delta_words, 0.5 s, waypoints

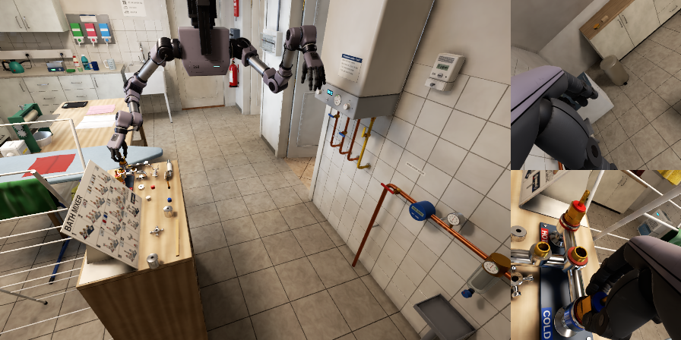R -719 723 1143, 1 100 -1, -26 -1 -97, 23, tips 11 26 124, 22 59 125, 5 68 125, -12 42 56, -28 40 51. L 254 301 1163, 0 100 0, -25 0 97, 96, tips 15 12 123, 26 -105 124, 5 -106 125, -16 -106 122, -40 -102 103. Base. Camera 831, 1 57 82, 100 -3 0

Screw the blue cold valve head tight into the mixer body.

R right 8 up 42 near 7 tipaway 1 cw 1 tipleft 1 open 25t503489501i502520500m500514499r500499506l500499504 L left 1 down 1t500500500 B500500500
